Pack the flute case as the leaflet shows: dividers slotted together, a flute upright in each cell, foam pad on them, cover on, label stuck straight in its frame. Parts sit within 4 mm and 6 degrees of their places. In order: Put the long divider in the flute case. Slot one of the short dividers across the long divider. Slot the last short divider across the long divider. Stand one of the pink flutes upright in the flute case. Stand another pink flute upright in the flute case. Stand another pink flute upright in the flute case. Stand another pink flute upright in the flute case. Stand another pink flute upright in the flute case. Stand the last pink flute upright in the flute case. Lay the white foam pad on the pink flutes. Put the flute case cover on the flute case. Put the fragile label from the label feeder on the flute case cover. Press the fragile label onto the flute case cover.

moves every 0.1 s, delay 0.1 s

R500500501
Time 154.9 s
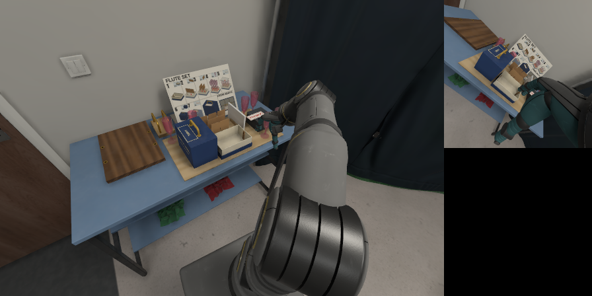C545 R538598360500600500458500591081t513490603i518589604m503590605e521548266

B502497501
B506491502
B512482504
B518472506
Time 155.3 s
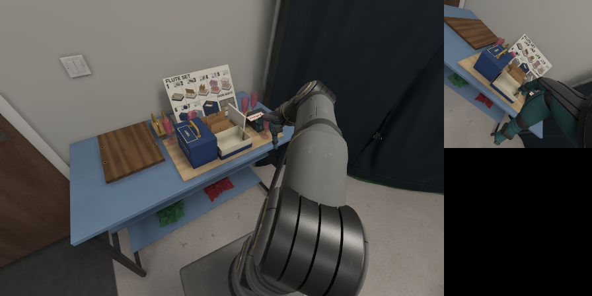C545 R538597361500600500458500591081t513490603i518589604m503590605e522548267

B523463509
B528456510
B532450512
B536445513
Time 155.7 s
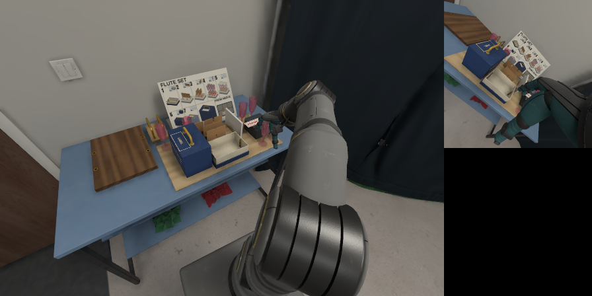C545 R539598362500600500457500590081t513490603i518589604m503590605e522548265

B538442513
B538440513
B538441514
B537443514
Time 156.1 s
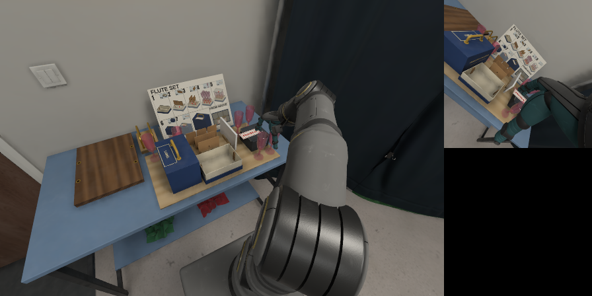C545 R538597364500600500457500590081t513490603i518589604m503590605e521547266

B535446513
B532451511
B527457510
B522465508
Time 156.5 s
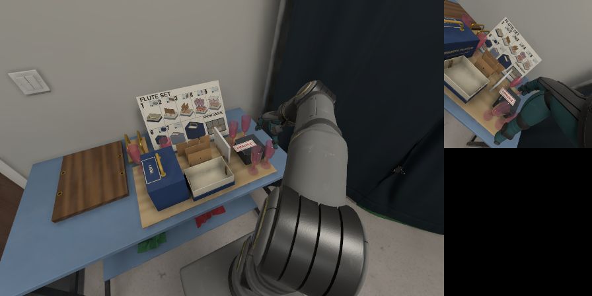C545 R538599364500600500457500590081t513490603i518589604m503590605e521549267

B517474506
B511483504
hold
hold
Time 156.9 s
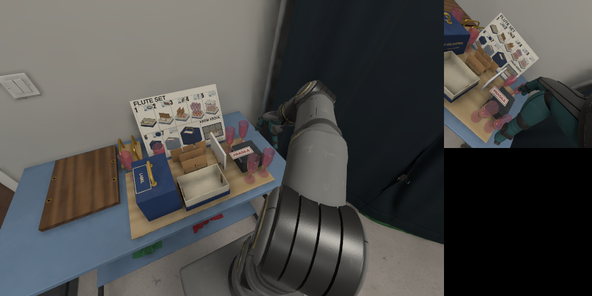C545 R536599360500600500458500591081t513490603i518589604m503590605e519549265

hold
hold
hold
hold
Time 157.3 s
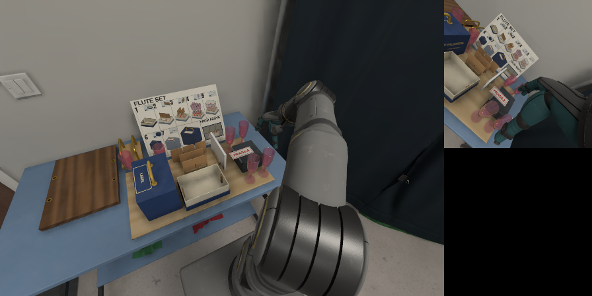C545 R536599360500600500458500591081t513490603i518589604m503590605e519549266

hold
R491505506501500499500t500505501i500495501m500494500
R481511511t500511501i500489501m500489500
R468519518502500498500i500488501m500488500
R459524523503500497500t500513500i500488500m500488500
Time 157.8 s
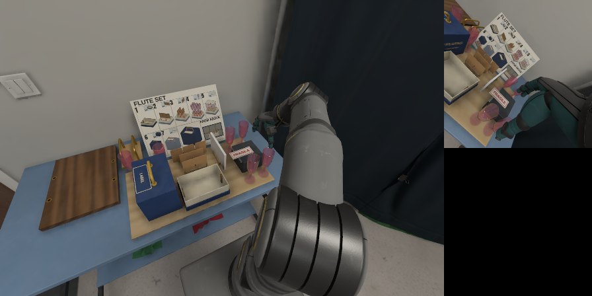C545 R532601362501600501458500591073t513497605i518581606m503582605e519549266

R451528528504501496500t500512500i500489500m500488500
R448531529504501496500t500512500i500489500m500488500
R446532530504501496500t500507500i500493500
R446532530504500496500t501511499i500495499m500497499
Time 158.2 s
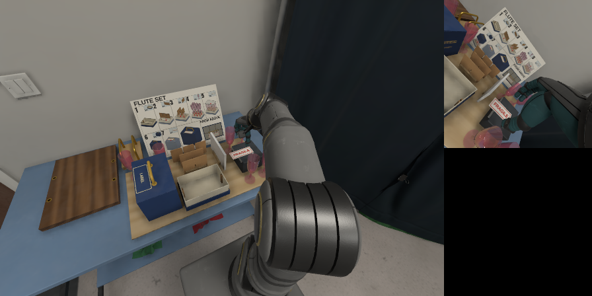C545 R516611372506600504459498591045t513510605i518568606m503568605e519549270

R446532531504500496500t500501500i500498500m500498500
R446532531504500496500t500503500i500497500m500497500
R445532530505500497500t500511498i500491499m500494499
R444531530505500497500t500501500i500498500m500498500
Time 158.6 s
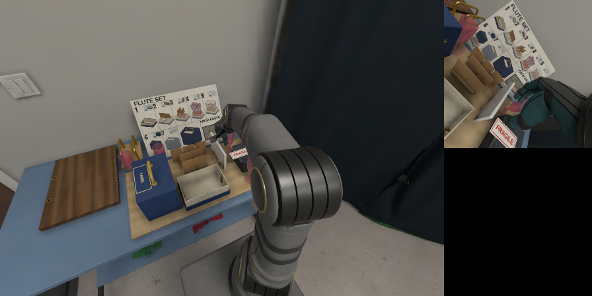C545 R498622382511599508459497591037t513515604i518564605m503565605e521549282

R444531530505500497500t500510499i500493499m500497500
R444532531505500497500t500496501i500503501m500501501
R445532531505500496500
R447531530505500496500
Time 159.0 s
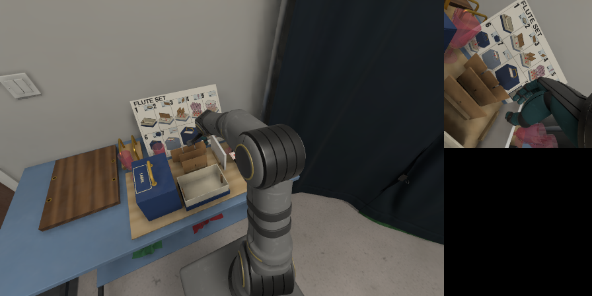C545 R479633392515598513459494591027t513521604i518559605m503562605e517554298

R452528527505501496500t500497500i500502500
R459525524504501497500
R470518518
R480512513502500498500
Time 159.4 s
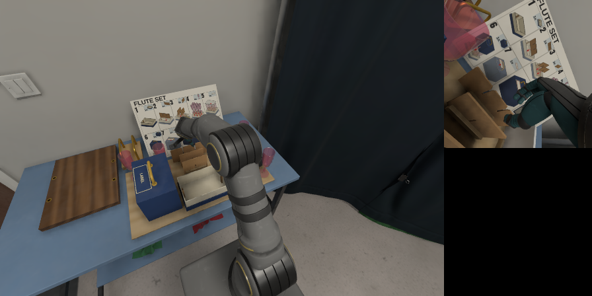C545 R462643401519597516459493591033t513517604i518562606m503563605e505563310

R490506508502500499500
hold
hold
hold
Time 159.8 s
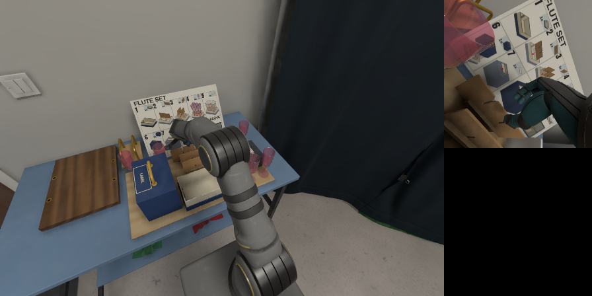C545 R459645404520596518459492591034t513516604i518563606m503563605e500567313

hold
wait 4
R502506500t500505500i500494500m500495500
R502512500
R502519500t500505500i500494500m500495500
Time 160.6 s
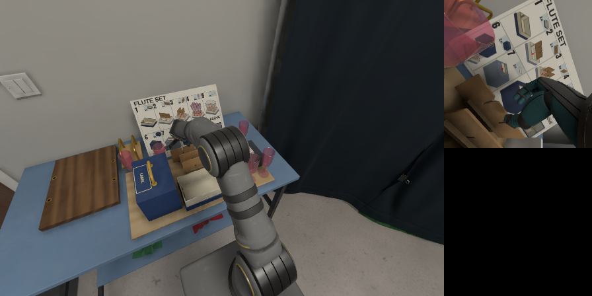C545 R459646404520596518459491591030t513518604i518560606m503561605e500567313

R501521500t500504500i500494500m500494500
R501518500t500504500i500494500m500495500
R500513499i500494500m500494500
Rt500504500i500494500m500494500
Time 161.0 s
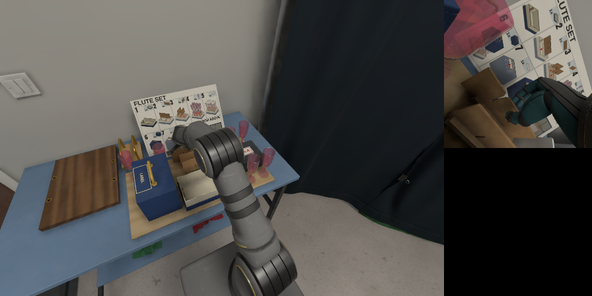C545 R459653404520596518459491591018t513523604i518553606m503554606e497569314

Rt500504500i500494500m500494500
Rt500504500i500494500m500494500
R501500501t500504500i500493500m500494500
Rt500504500m500494499
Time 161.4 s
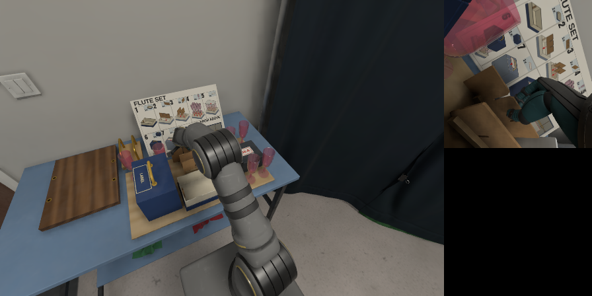C545 R459654404520596518459491591007t513527604i518546606m503547606e497570314

Rt499504500
Rt499505500
Rt500507498i499494498m500498499
Rt503522490i498484492m501493496
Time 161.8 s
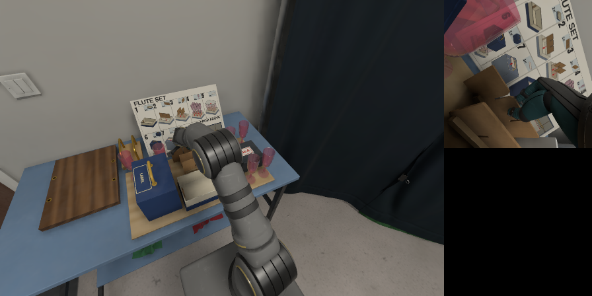C545 R459654404520596518459491591001t513530605i518543606m503543605e497570314

Rt505533480i497475486m501488493
Rt506535477i497474484m501487492
Rt506535478i497474484m500486492
hold
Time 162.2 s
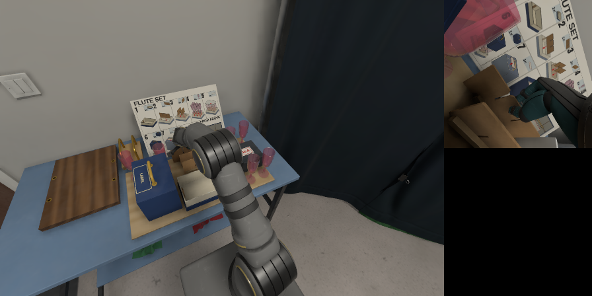C545 R459654404520596518459491591000t513533603i518542605m503543605e497570314

R500498500
R500488500
R501475499
R502459497
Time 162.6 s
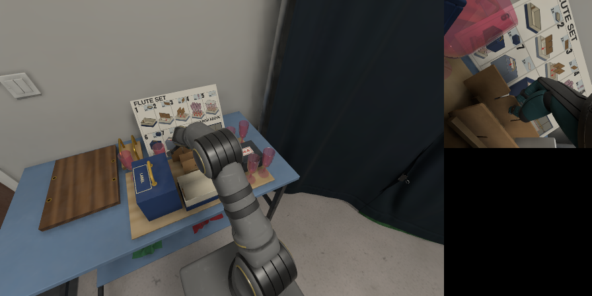C545 R459652404520596518459491591000t513533604i518541605m504542605e497570314

R504450494
R506449486
R510456478
R515468466
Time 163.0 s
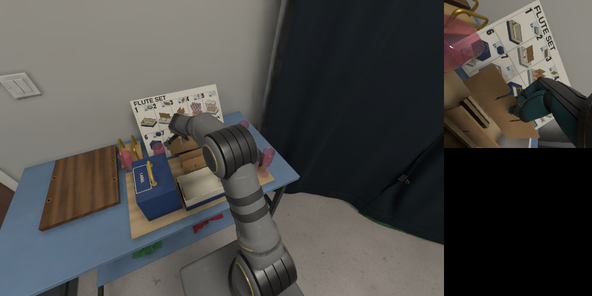C545 R460636401520596519459491591000t513533604i518541605m504542605e503563310

R519480457
R523494447
R525504441
R526511438
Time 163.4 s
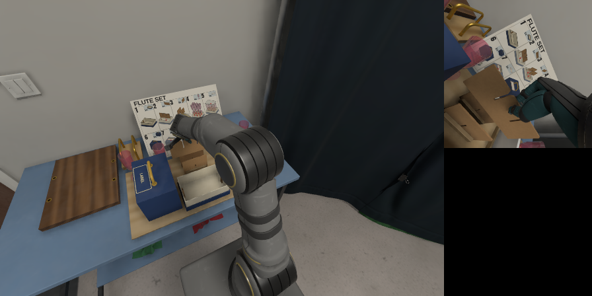C545 R466629386520596519459490591000t513533604i518541605m504542605e509554297

R526514438
R525514444
R522513451
R516510463
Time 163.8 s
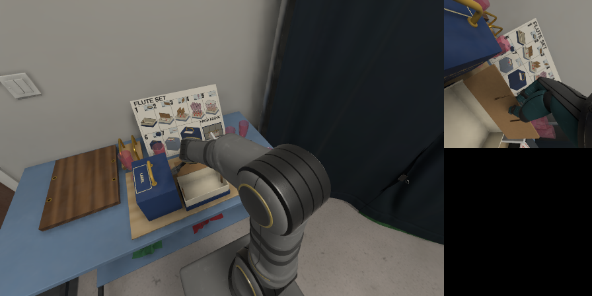C545 R475633365520596519459490591000t513533604i518541605m504542605e517549281

R511508474
R506505487
hold
R501501499
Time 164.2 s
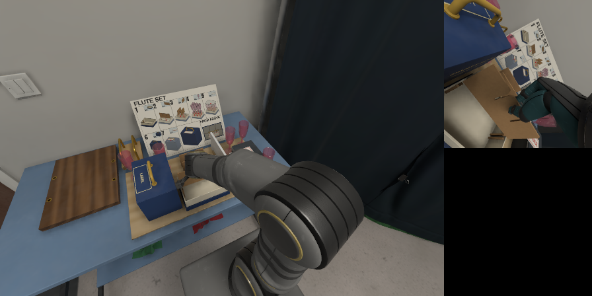C545 R479636357520596519459491591000t513533604i518541605m504542605e522549273

hold
hold
R500500501t507534478i497479488
hold
hold
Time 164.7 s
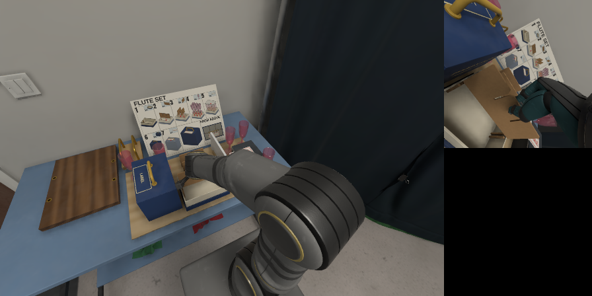C545 R479636356520596518459491591000t514533604i518542605m504542605e522549273

Rt505534479
Ri497477487
Rt504534479
hold
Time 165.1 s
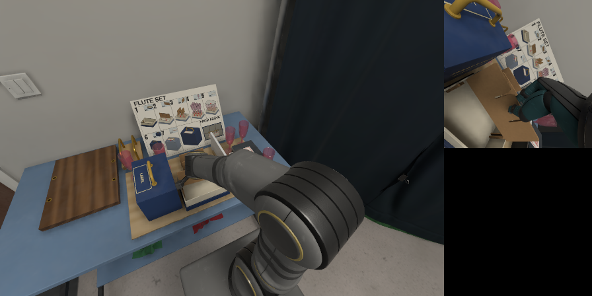C545 R479636356520596518459491591000t514533603i518542606m504542605e522549273

hold
hold
R501500500502496501500
R502501500504492501500
R502501499504491501500
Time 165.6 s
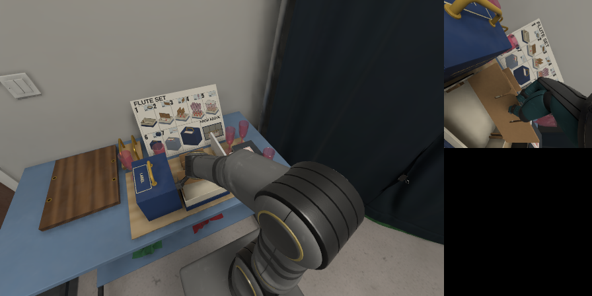C545 R479636356520596519458491590000t514533603i518542606m504542605e522549273

R502502499502494501500
R501503500501497501500
R501505501
R500506501
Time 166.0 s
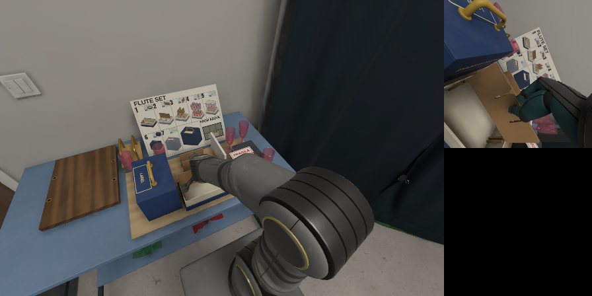C545 R479636356517596524451487586000t514533603i518542606m504542605e523549271

R500505501
hold
R500502501
hold
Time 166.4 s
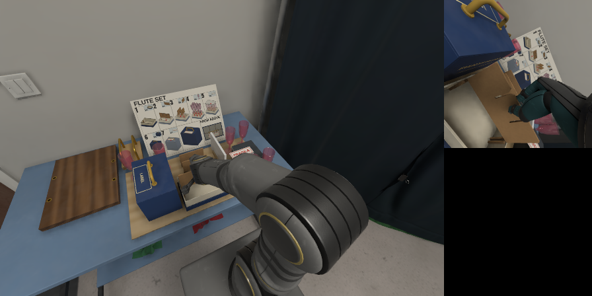C545 R479638356516596524451486586000t514533603i518542606m504542605e522549272

hold
hold
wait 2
R501500500500498500500
R501500500500497500500
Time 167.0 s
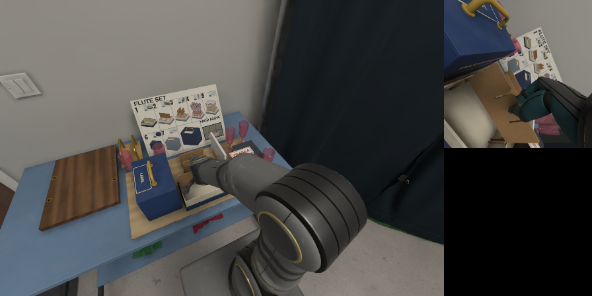C545 R479639356516596524451486586000t514533603i518542606m504542605e522549272

R502500500500497500500
R501500501499498500500
hold
hold
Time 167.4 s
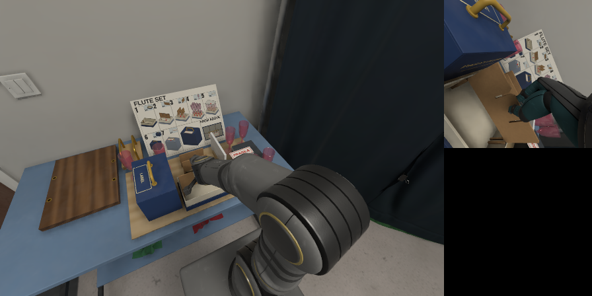C545 R479639356516596524448487584000t514533603i518542606m504542605e522549272

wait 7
R500500500
R500501500
R500502500
R501503501
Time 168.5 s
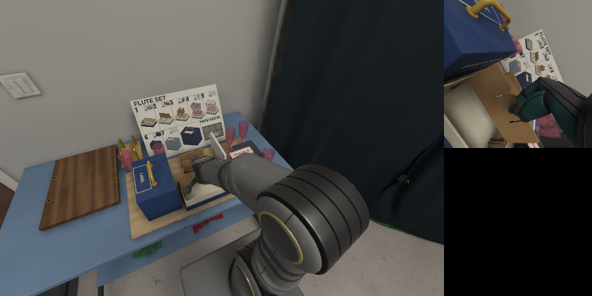C545 R479639356515596524448487584000t514533603i518542606m504542605e522549272

R501503501
hold
hold
hold
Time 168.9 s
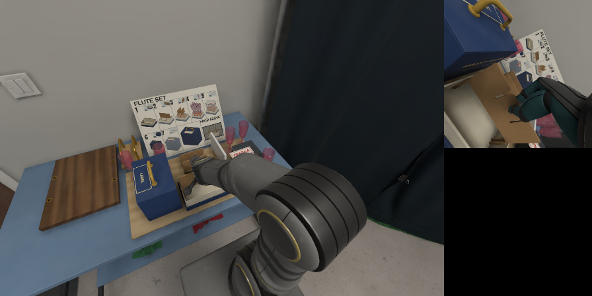C545 R479640356515596524448487584000t514533603i518542606m504542605e522549272

hold
R500498501
R500495501
R500495501501500501500
hold
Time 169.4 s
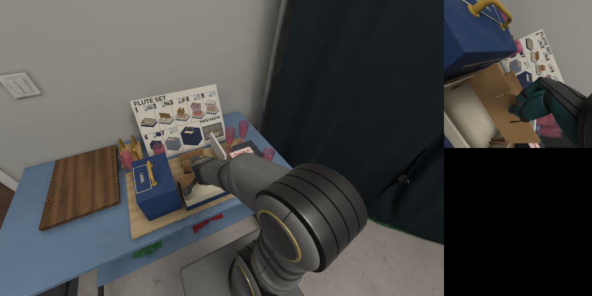C545 R479639356516596524448487584000t514533603i518542606m504542605e522549272

hold
R501500501
hold
hold
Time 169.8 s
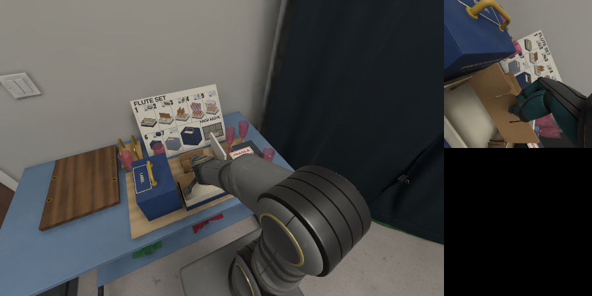C545 R479638356515596525448486584000t514533603i518542606m504542605e522549271

hold
R500501501499499500500
R501501502
R501502502
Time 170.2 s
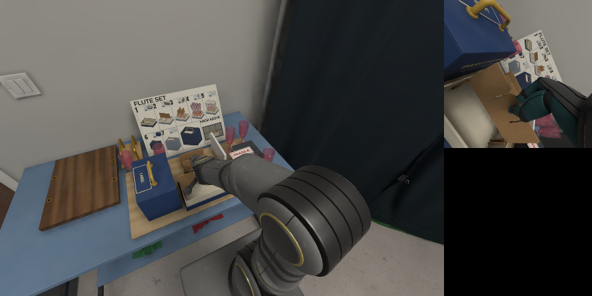C545 R479639356515596525448486584000t514533603i518542606m504542605e522549271

hold
R500502501
R500503500
hold
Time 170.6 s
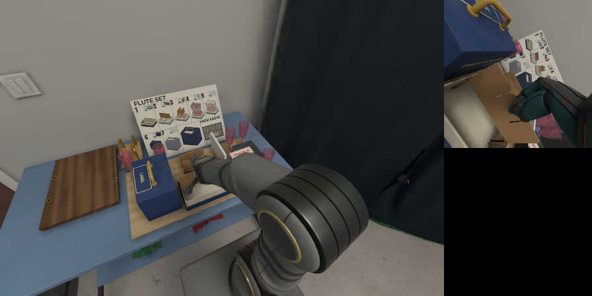C545 R480639356515596525447487584000t514533603i518542606m504542605e522549272

R501502501
R501501501
hold
hold
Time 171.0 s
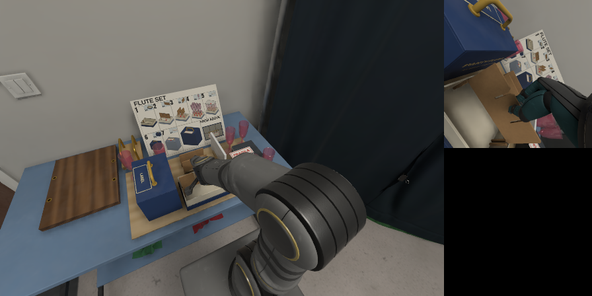C545 R480640356515596525447487584000t514533603i518542606m504542605e522549273

hold
R501497501
R501495501
hold
hold
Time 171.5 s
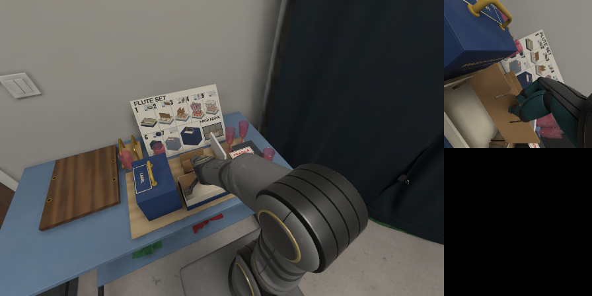C545 R480639356515596524447487584000t514533603i518542606m504542605e522549272

hold
hold
R500500501
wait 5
R501500501499500500500
hold
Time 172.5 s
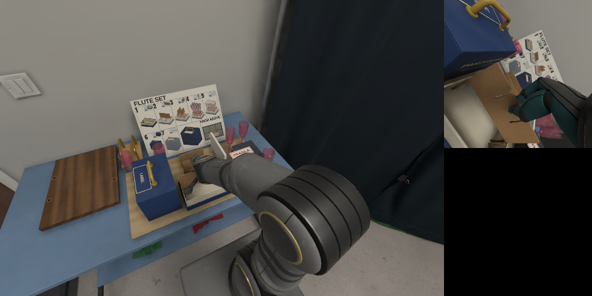C545 R480639356515596524447487584000t514533603i518542606m504542605e522549272

R501501501
R501502501
R501503501
R500503501
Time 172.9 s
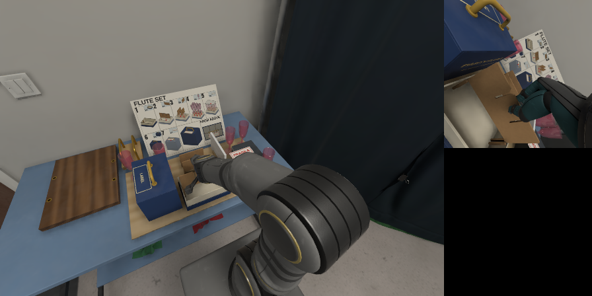C545 R480639356515596524447487584000t514533603i518542606m504542605e522549272

hold
hold
hold
hold
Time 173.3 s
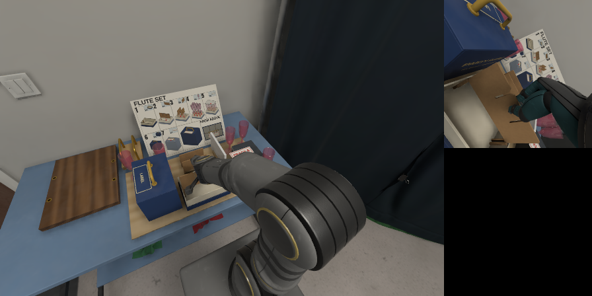C545 R480640356515596524447487584000t514533603i518542606m504542605e522549273

R501506501
R501512501
R501520500
R500524500501500500500
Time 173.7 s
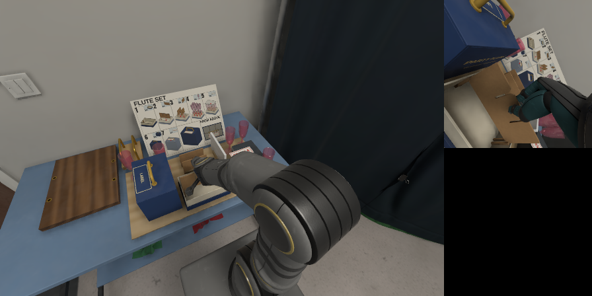C545 R480642357515596524447487584000t514533603i518542606m504542605e521549274

R499526500
R499525501
R500520501
R500514500
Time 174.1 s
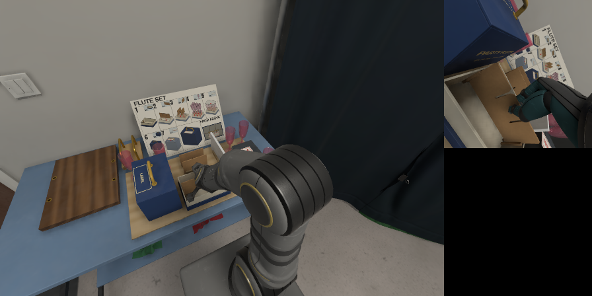C545 R480651356515596524447487584000t514533603i518542606m504542605e517549281

R500508500
hold
hold
hold
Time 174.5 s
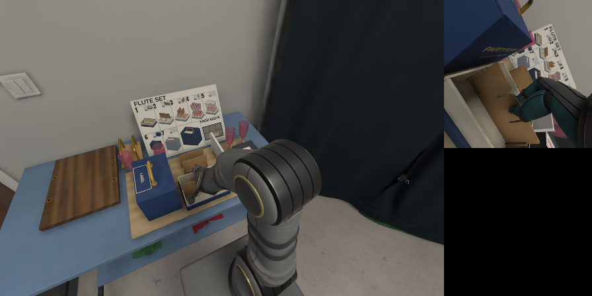C545 R480653357515596525447486584000t514533603i517542606m504542605e516550284

Rt504527486i498483491m500490494
R500501501t501510497i499494498m500496499
Rt500499500i500501500m500501500
Rt500499500
Rt500499500i500502500m500502500
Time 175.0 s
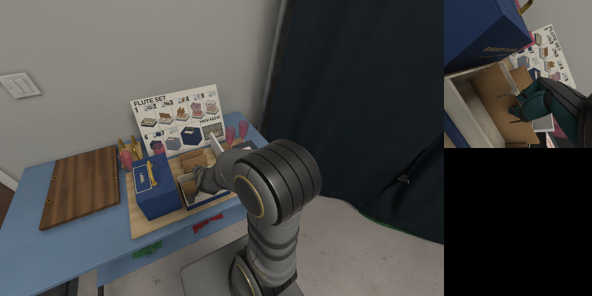C545 R480653357515596525447486584000t514531604i517544606m504543605e516550284

R501499501t500499499i500504500m500503500
R501489501t500496499i500509499m501507500
R501477501t500489500i500517498m500513500
R500467504499501500500t499484500i500521497m500515500
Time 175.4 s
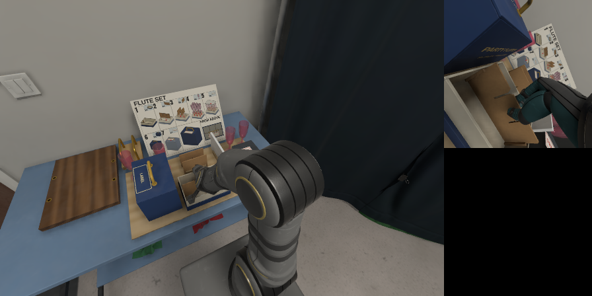C545 R480652357515596525447487584006t514528603i517546606m504547605e516550283

R499465508498501501500t499489501i500515500m499513501
R496473518497502504500i500506501m499508500
R494484528496503506500
R493497541494504508500
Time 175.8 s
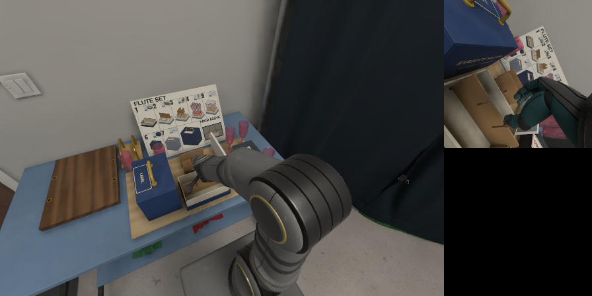C545 R479641360513597522449487585034t513516604i517564605m504562605e520549276

R492506550493505509500
R492510553492505510500
R492510552492505510500
R495506543493505509500
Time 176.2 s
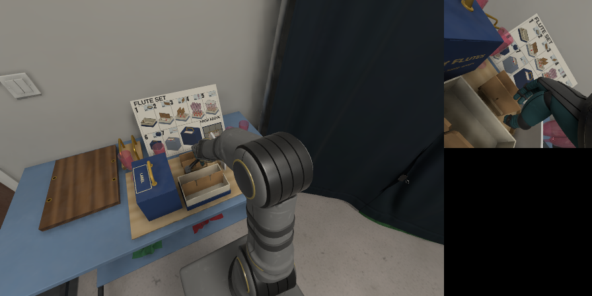C545 R476643375505599513455490589034t513515604i517563605m503562605e516551289

R496504532496504508500
R497503518498502505500
R499501508
hold
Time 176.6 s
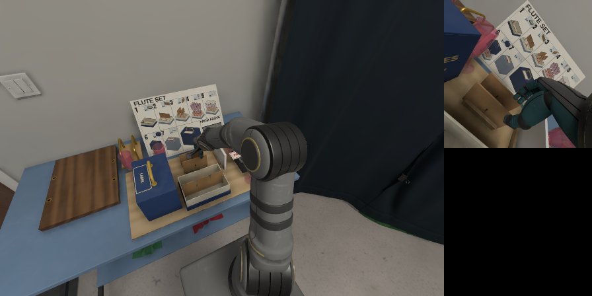C545 R474645386497600508460491591034t513515604i517563605m503562605e520556303

hold
hold
R501507500t500505500i500496500m500496500
R501513501t500506500i500495500
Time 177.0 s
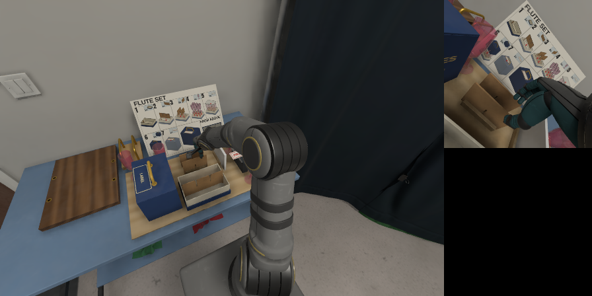C545 R474645386496600508460491591034t513516604i517562605m503562605e521556303

R501519501m500495500
R501521501500499500500t500505500i500495500m500495500
R501518501t500504500i500495500m500496500
R501513501t500504500i500495500m500495500
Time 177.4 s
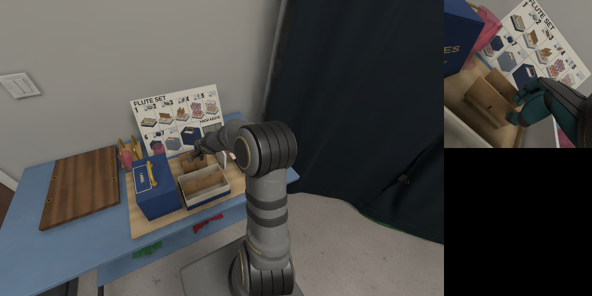C545 R475651386496600508459491591022t513522604i517557605m503556605e517557305

R501507501t500504500i500495500m500495500
Rt500504500i500495500m500495500
R500500500t500504500i500495500m500495500
Rt500504500i500495500m500495500
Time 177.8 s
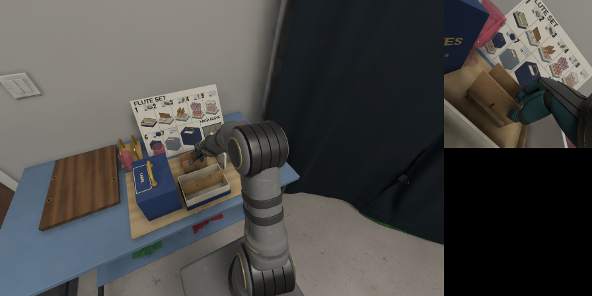C545 R475654386496600508459491591012t513526604i517551605m503551605e514558306

Rt500504500i500494500m500495500
Rt500505500i500494500m500495500
Rt500505500i500494500m500495500
Rt500505500m500496500
